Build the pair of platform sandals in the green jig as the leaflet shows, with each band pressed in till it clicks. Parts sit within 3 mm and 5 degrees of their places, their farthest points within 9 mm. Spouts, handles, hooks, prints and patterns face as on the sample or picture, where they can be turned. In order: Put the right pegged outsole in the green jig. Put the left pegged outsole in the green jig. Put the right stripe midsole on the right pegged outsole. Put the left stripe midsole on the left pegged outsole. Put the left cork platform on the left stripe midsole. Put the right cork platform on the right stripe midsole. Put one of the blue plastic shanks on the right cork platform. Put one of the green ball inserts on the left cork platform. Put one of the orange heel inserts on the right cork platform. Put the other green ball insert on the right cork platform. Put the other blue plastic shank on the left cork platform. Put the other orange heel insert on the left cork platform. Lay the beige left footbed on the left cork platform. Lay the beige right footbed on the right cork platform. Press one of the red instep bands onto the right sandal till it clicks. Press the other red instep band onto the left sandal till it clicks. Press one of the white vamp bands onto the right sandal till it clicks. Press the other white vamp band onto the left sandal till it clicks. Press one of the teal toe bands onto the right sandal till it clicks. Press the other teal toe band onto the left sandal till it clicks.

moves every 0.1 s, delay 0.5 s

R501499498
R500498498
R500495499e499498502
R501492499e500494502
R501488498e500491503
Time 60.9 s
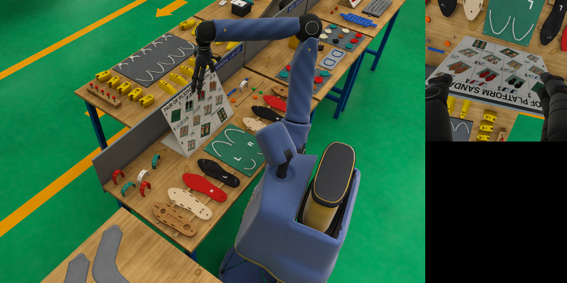C547 R496783617500600500457500410152t500408677i515590678m485590678e607704603

R501485498e500489503
R500483499e500485503
R500480499e500482503
R500477498e499480502
R501475498e499479500
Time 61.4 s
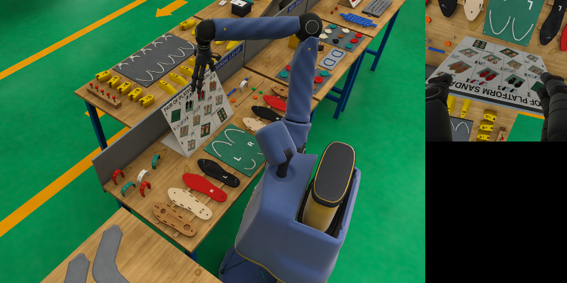C547 R496781617500600500457499410152t500408677i515590678m485590678e607703603

R501472498e499478498
R501475498e499480500
R500479499e500482502
R500480499e500482503
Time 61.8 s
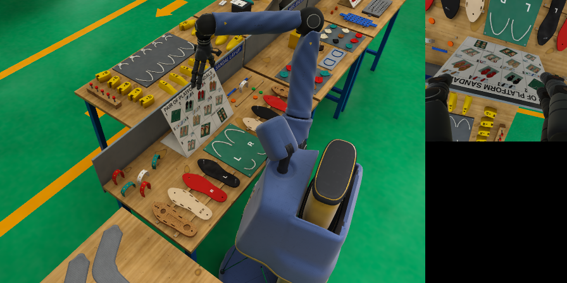C547 R496774617499600500457499410152t500408677i515590678m485590678e607696603

R501478499e500481502
R501479498e500481502
R501479498e500481502
R500479498e500482503
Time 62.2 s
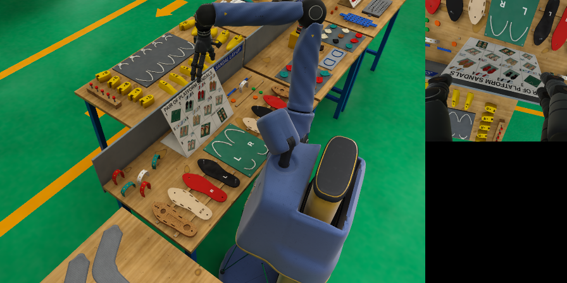C547 R496763617500600500457499410152t500408677i515590678m485590678e607686602

R500478498e499482503
R501479498e500482503
R501479498e500482503
R501480499e500482503
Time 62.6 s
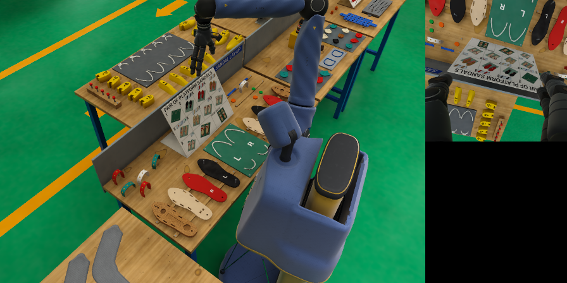C547 R496754617500600500457499410152t500408677i515590678m485590678e607677602

R500478499e499481501
R500478498e499481501
R501479498e500481502
R501479498e500481503
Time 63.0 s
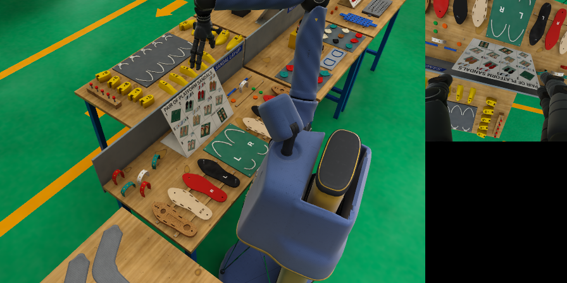C547 R496745617500600500457499410152t500408677i515590678m485590678e607668602

R501479498e500482504
R500479498e500482504
R500478498e499481502
R501478498e499481502
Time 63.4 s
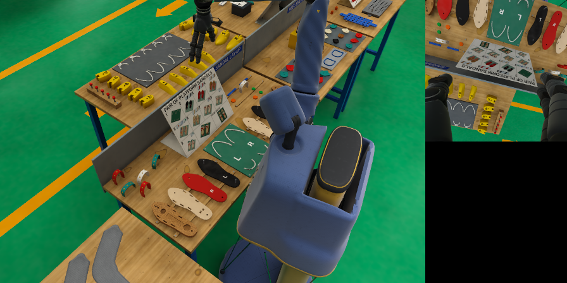C547 R496737617500600500457499410152t500408677i515590678m485590678e607659601

R501479498e500482503
R501478498e500481502
R501478498e500481502
R500478498e499481502
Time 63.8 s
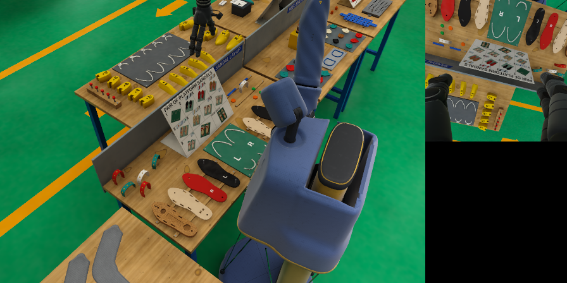C547 R496728617499600500457499410152t500408677i515590678m485590678e607650602

R500479498e499482503
R500479498e500482502
R501479498e500481502
R501478498e500481503
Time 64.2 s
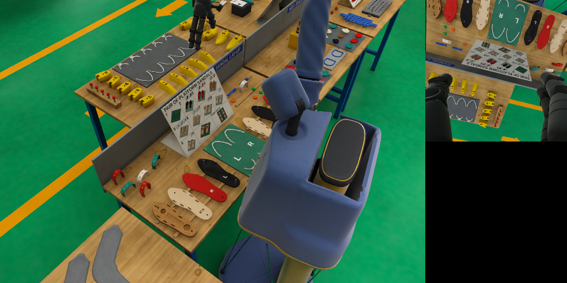C547 R496719617500600500457499410152t500408677i515590678m485590678e607641602

R501477498e500481503
R501479498e500481503
R501478498e499480502
R500477498e499480502
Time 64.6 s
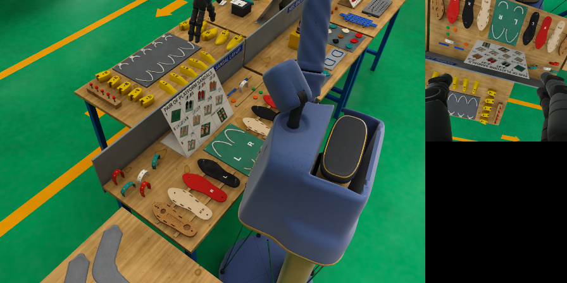C547 R496710617500600500457499410152t500408677i515590678m485590678e607632602

R500478498e499481502
R501480498e500482503
R501479498e500482503
R501479498e500482504
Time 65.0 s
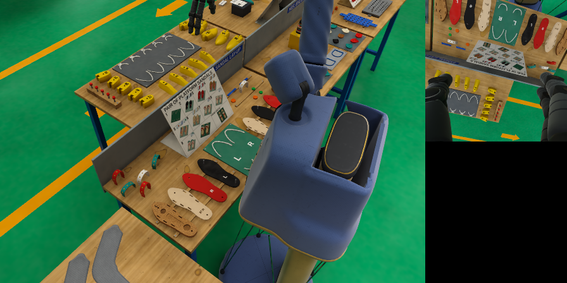C547 R496701617500600500457499410152t500408677i515590678m485590678e607623602

R501482498e500483505
R500486498e500486506
R500489498e500490505
R501492498e500495503
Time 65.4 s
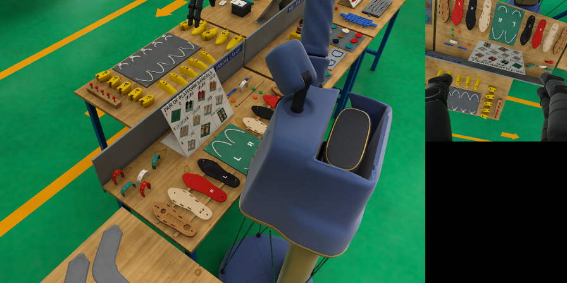C547 R496692617500600500457500410152t500408677i515590678m485590678e607614602

R501495498
hold
hold
hold
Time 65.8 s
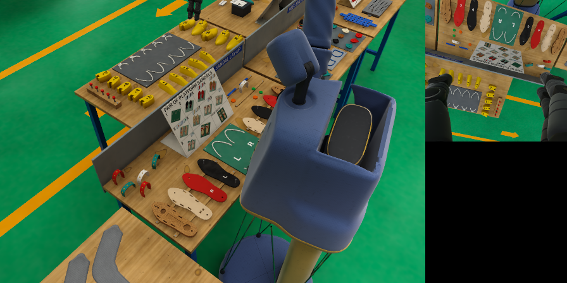C547 R496685617500600500457500410152t500408677i515590678m485590678e607606603

B495499499
B482497498
B467495497
B456494495
B448493494
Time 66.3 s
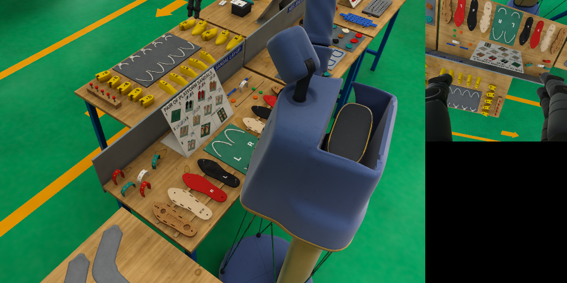C547 R496683617500600500457499410152t500408677i515590678m485590678e607605603

B445492494
B448493494
B456494494
B468496496
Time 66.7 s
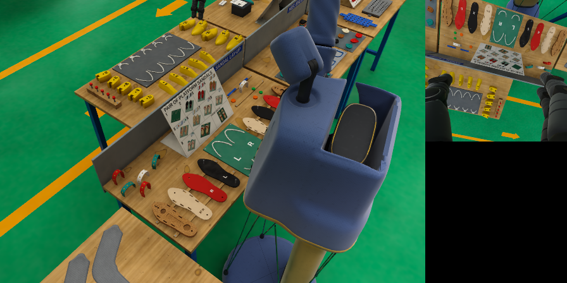C547 R503684616500600499456500410152t500408677i515590678m485590678e616605600

B483498498
hold
hold
hold
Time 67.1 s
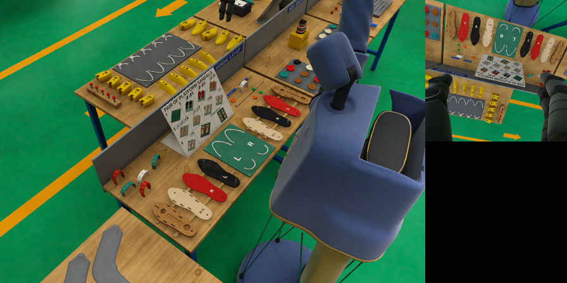C547 R531682609499600500454499411152t500408677i515590678m485590678e640604593

hold
hold
hold
hold
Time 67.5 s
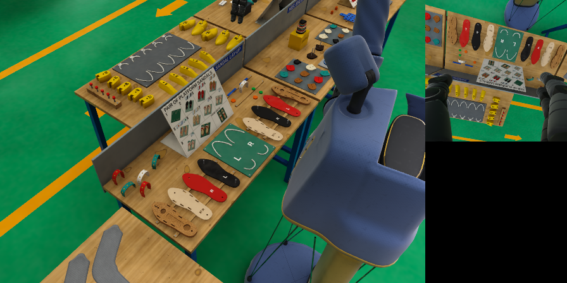C547 R539682607499600500454499411152t500408677i515590678m485590678e648604590

hold
hold
R501500498t500501500i500499500m500499500
R505503499t500509500i500491500m500491500e505500500
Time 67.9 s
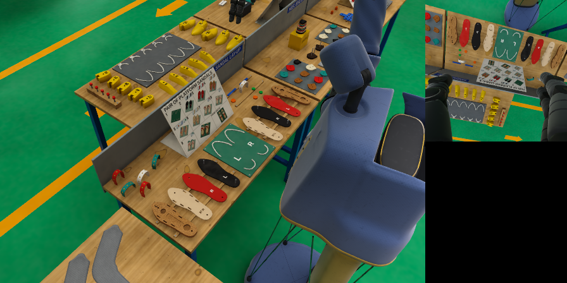C547 R538683607500600500454499411152t500408677i515590678m485590678e649604589

R508509502t500512500i500488500m500488500e509501500
R514520505t500511499i500489499m500489499e514509511
R519531508500501500500t500508499i500490499m500490499
R523539512t500507500i500489500m500489500
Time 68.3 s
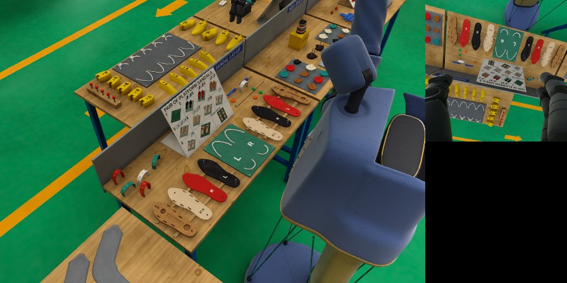C547 R538683607500600500454500411152t500408677i515590678m485590678e649604590

R525543513t500506500i500488500m500488500e525521521
R526544512t500506500i500488500m500488500e525516513
R526542511501501500500t500507500i500488500m500488500e524519517
R525542511t500508500i500489500m500489500e523526524
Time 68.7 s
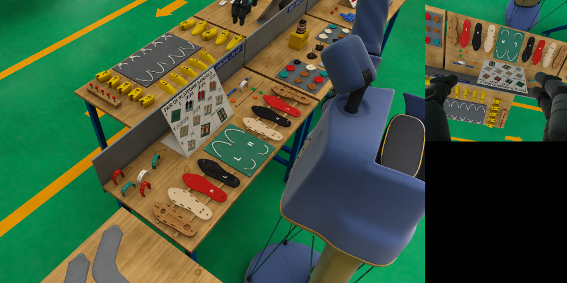C547 R542688609500600500454500411136t500420677i515578678m485578678e653606591

R525543512500501500500t500508500i500495500m500495500e523530526
R526544514500501500500t500509500i500496500m500496500
R526544514t500509500e520522514
R526544512t500501500i500495500m500495500e518514506
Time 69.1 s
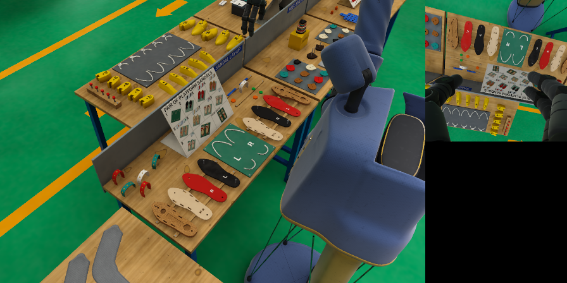C547 R552707615500600499453499412114t500428677i515565678m485565678e663614599

R526542511501501500500t500512500i500487499m500487499e518519511
R525542512t500503500i500501500m500501500e520528518
R525544513t500511499i500495500m500495500
R526544514500501500500t500497500i500507501m500507501
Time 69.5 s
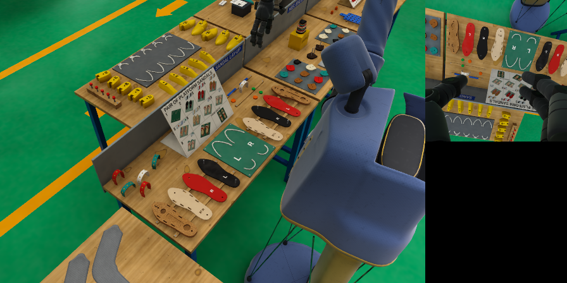C547 R563727622500600499451499413095t500437677i515556678m485556678e673626609

R526544513t500497500i500504500m500504500
R525543512501501500500i500505500m500505500
R525543512
R525543512501501499500e516527510
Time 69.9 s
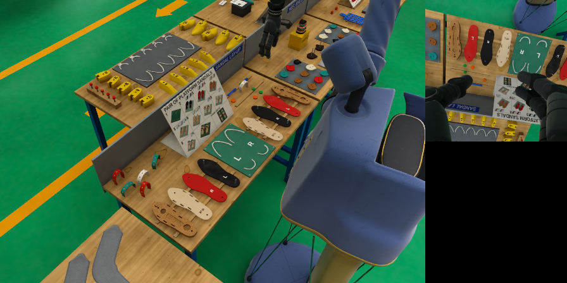C547 R574748628499600500451499413078t500447677i515547678m485547678e682634614

R526543513e514524507
R526543513501501500500e514522505
R525543513501501500500
R526543513
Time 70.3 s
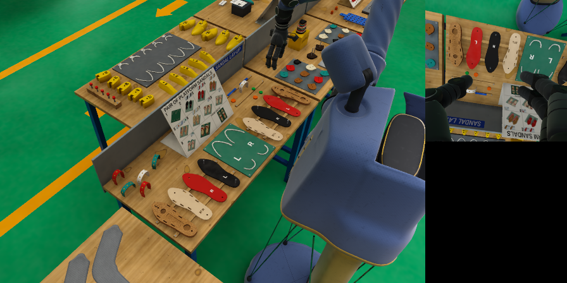C547 R586768635499600499449499414085t500445677i515553678m485553678e690649621

R525543513501501500500
R525543513
R526543513501501500500
R526543513
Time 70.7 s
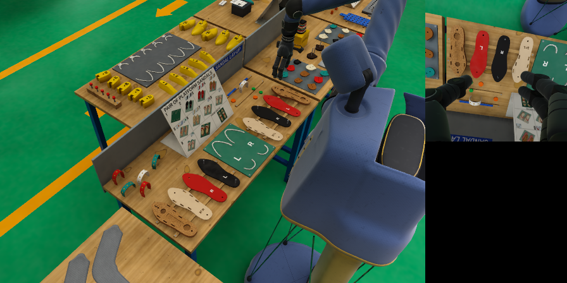C547 R597789641500600499448499414086t500445677i515554678m485554678e697660624

R524542512501501500500
R515538507
R503532499501502500500e498529512
R486523489501503500500e497538515
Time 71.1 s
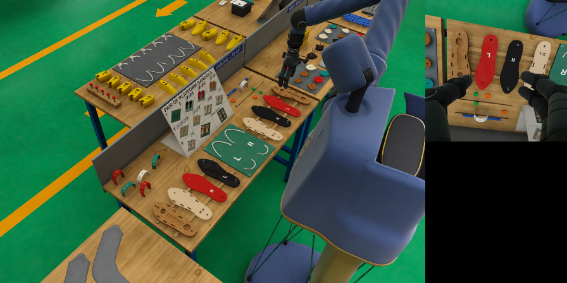C547 R608809648500600499448499415086t500445677i515554678m485554678e700668626

R471515480501503500500
R461510473501503500500
R457508470501503500500
R460509472500503500500
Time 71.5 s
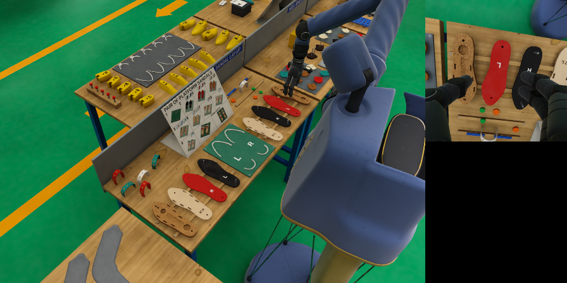C547 R618828653500600499446499416086t500445677i515554678m485554678e701675629

R465511476500503500500
R473515481
R482518487500501500500
R491517492
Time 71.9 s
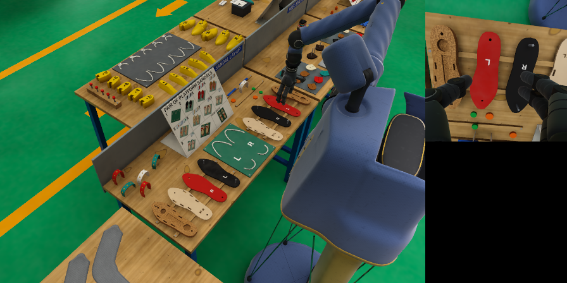C547 R607837646500600500443500418086t500445677i515554678m485554678e699693637

R497513496
R500507498
hold
hold
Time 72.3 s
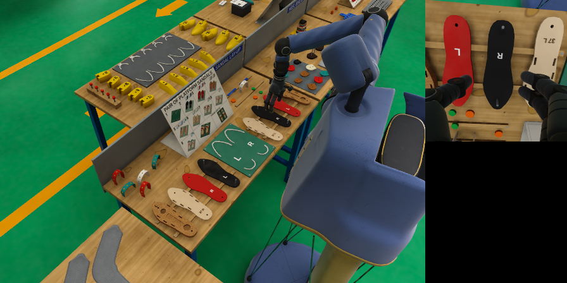C547 R591842636500600500439500420086t500445677i515554678m485554678e693721643

hold
hold
hold
R501497498
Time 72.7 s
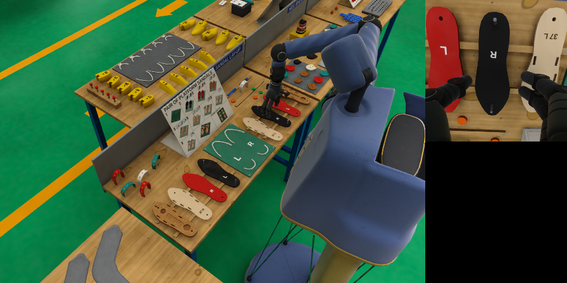C547 R589849634500600500439500421086t500445677i515554678m485554678e691730644

hold
hold
R500498498
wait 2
R501502499
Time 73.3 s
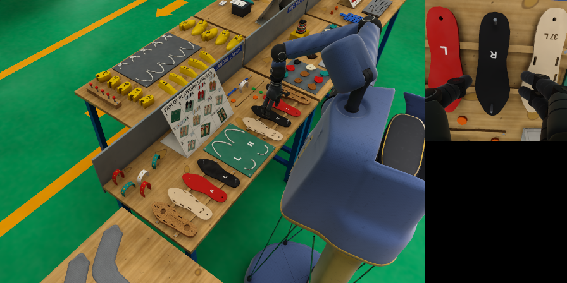C547 R589849634500600500439500421086t500445677i515554678m485554678e691730644

R502506499
R503512500
R504518500501501500500
R503518500
R502515500t500502500i500497500m500497500
R501511499t500511500i500489500m500489500
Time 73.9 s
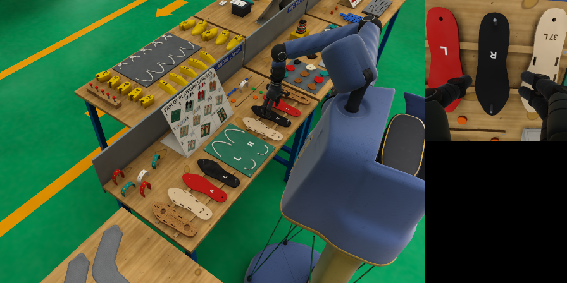C547 R589849634500600500439500421086t500445677i515554678m485554678e691730644

R500508498t500512500i500488500m500488500
R500504499t500511500i500489500m500489500
Rt500501500i500501500m500500499
Rt500503500i500502500m500498500
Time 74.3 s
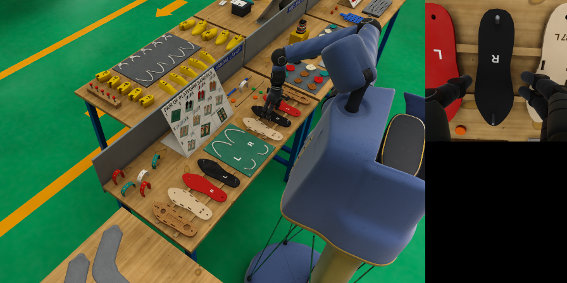C547 R591857634500600500438500421086t500445677i515554678m485554678e691732643

R500501498t500503499
Rt500507499i500497500m500493500
hold
hold
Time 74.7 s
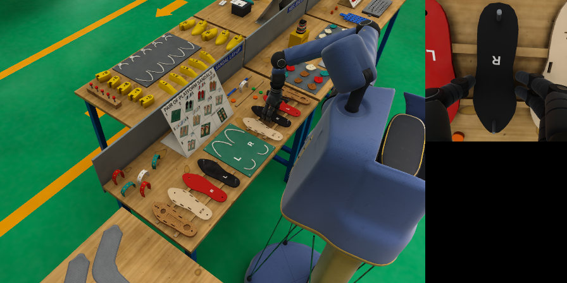C547 R591860635500600501438500421071t500451677i515543678m485547678e691735643

R500495498
R500489497
R494485492t500507499i500498499m500492499
R488483483
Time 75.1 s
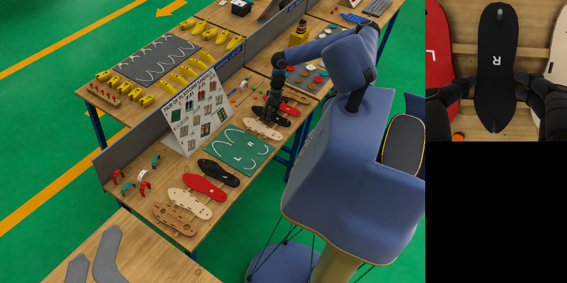C547 R591861635500600501438501421070t500452676i515543678m485547678e691735643

R481487474
R475492468
R476496469e476540502
R483497477e479520503
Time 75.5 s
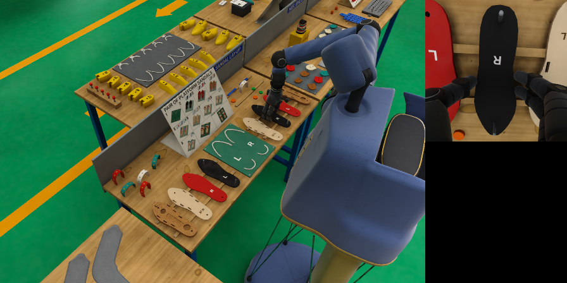C547 R591858634500600501438500421068t500454676i515541678m485546678e691734643

R488497483e483504504
R490498485e484497505
R490498485e485494506
R490497485i500499500m500491499e485495505
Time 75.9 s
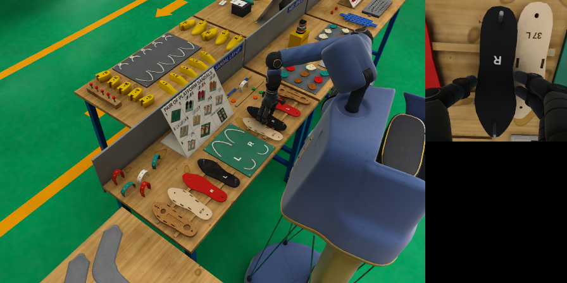C547 R582854623499600500438500421066t500455676i515540677m485546678e686746644

R489497484e485496505
R488497483e482497505
R487497482e480498505
R487497481e479497505
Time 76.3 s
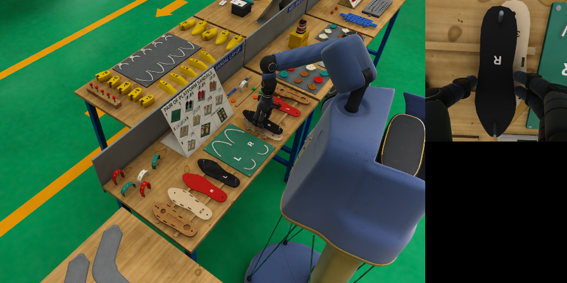C547 R576854616500600501438501421065t500455676i515540677m485546678e677751646

R487497481e478495505
R485497480e475496505
R482496475e468497505
R480496473e465497505
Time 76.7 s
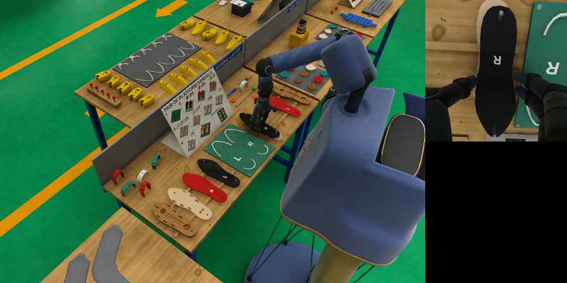C547 R570853609500600501438501421064t500455676i515539677m485545678e669751648

R479497472e461498503
R478498470e459499502
R481501473e463500500
R489505483e479498500
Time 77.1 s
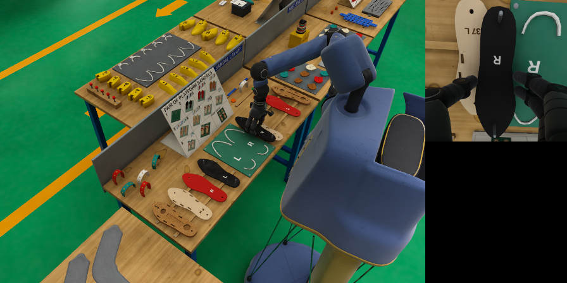C547 R564853601500600501438501421064t500455676i515539677m485545678e657750651

R496506493e495499500
R500502498e503499500
hold
hold
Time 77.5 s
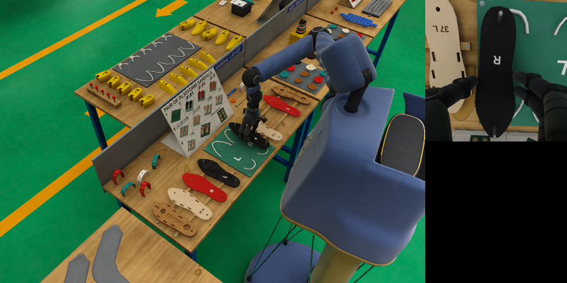C547 R554852588500600501438501421064t500455676i515539677m485545678e638749653

hold
R499500498499500498500
R499503498498499497500e497496501
R498505499497499496500e493492501
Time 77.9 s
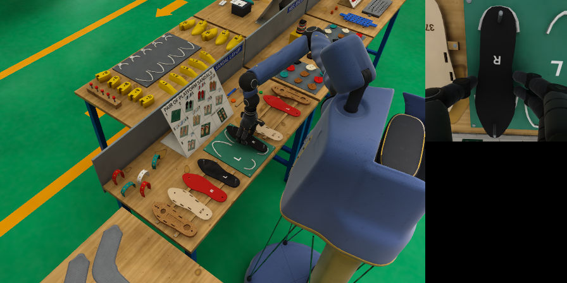C547 R552855586500600501438501421064t500455676i515539677m485544678e632749653

R499506499497500495500t500505500i500499500m500494499e492494501
R499506499498500496500t500502500m500498500e494496501
R500505499t500499500i500501500m500501500e497497500
Rt500498500i500503500m500502500e502497501
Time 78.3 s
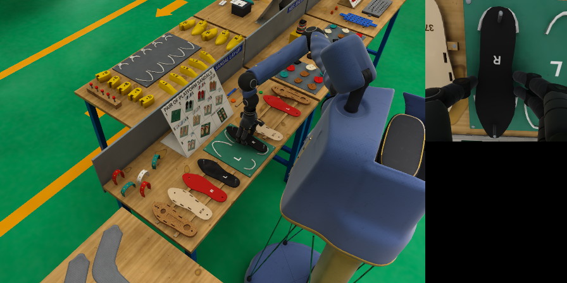C547 R552855585502600499439501421064t500455676i515539677m485544678e631749653

Rt500497500i500505500m500504500
Rt500495500i500505500m500505500
R500500499t500493500i500510500m500510500
Ri500509500m500511500
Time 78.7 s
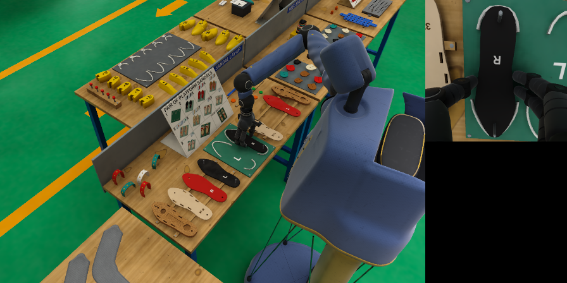C547 R551859586507600496439501421064t500455676i515538677m485545678e626747653

Ri500507501m500511501
Rm500508501
Rm500506501
R500499498
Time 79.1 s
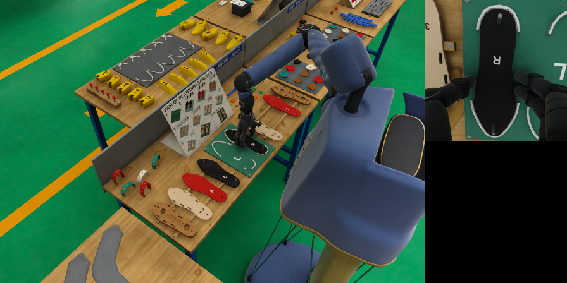C547 R551859586507600496439501421071t500451676i515543677m485546677e626746653

R500495498
R499489498e498488502
R494480492m500496500e486477502
R488476482500500500500m500494500e474471501
R481480470500500501500e458469497
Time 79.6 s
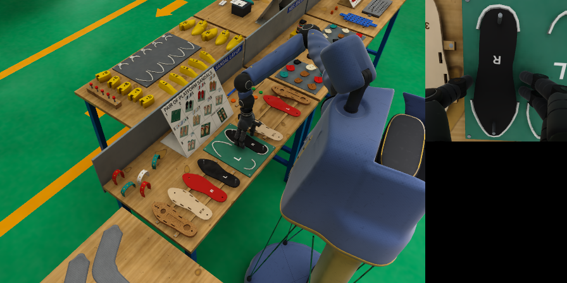C547 R551859586507600496439501421084t500447676i515552678m485554678e626746653

R475487461501500501500e442466493
R473492457501499501500e435467488
R473495457501499501500e439481484
R474495456e445494482
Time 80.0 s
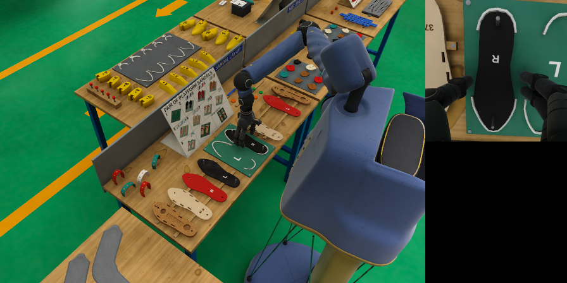C547 R550854584507600496439501421085t500447676i515552678m485558678e623741654

R474495456500500502500e449501479
R473496456501499502500e450503477
R473496456501499502500e449500474
R473495456e447485469
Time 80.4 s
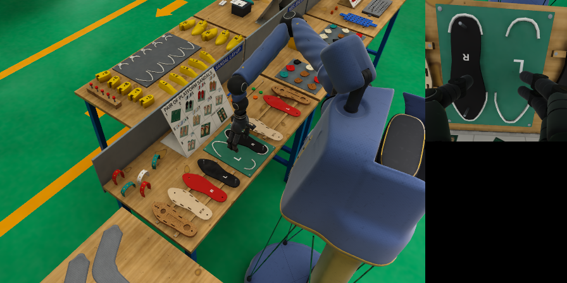C547 R540849569505600497440501420083t500447676i515552678m485553678e597726650

R476498459501500502500e452487469
R480499467e467495476
R487505477
R494507488
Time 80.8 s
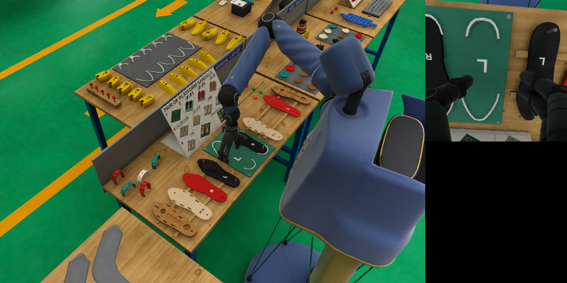C547 R528847550503600499440501420083t500447676i515552678m485552678e571725640

R498507496
R501507498
hold
hold
